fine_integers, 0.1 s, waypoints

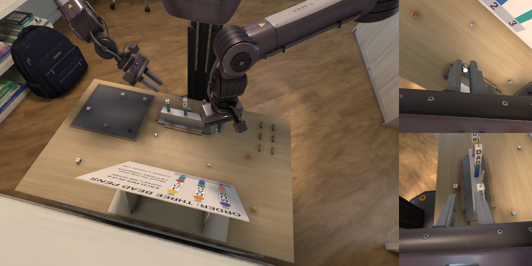R 305 -107 229, 0 77 -64, 100 1 0, 28. L 472 154 268, 0 0 -100, 52 -86 0, 11. Base. Camera 799 142 786, -50 -7 -86, -22 97 5
30497,-10666,22855,-16938,-17037,-7962,2795,47183,15397,26785,-30246,-8428,-80,1116,0,0,0

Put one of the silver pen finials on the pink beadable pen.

30553,-10629,22889,-16986,-17066,-7942,2795,39151,10906,27375,-26196,-17251,-38,7,8,13,-3
